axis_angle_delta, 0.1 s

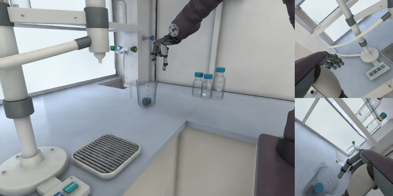R 658 -386 249, 31 -19 -93, 89 -28 36, 37, tips 16 -12 139, 21 50 140, 5 31 67, -9 29 61, -21 30 56. L 434 394 381, 0 0 -100, -100 0 0, 114, tips 15 24 137, 21 -109 141, 4 -109 141, -13 -110 136, -28 -111 118. Camera 222 401 358, 50 -80 -31, -85 -53 0

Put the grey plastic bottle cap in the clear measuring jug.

right position: -2.2 0.7 0.1; rotation: 0.06 0.97 -0.23 0.5; gripper: 3.7; thumb: 0.0 0.0 0.0; index: 0.0 0.0 0.0; middle: 0.0 0.0 0.0; ring: 0.0 0.0 0.1; little: 0.0 0.0 0.0
left position: 0.0 0.0 0.0; rotation: 0.31 -0.95 0.06 0.1
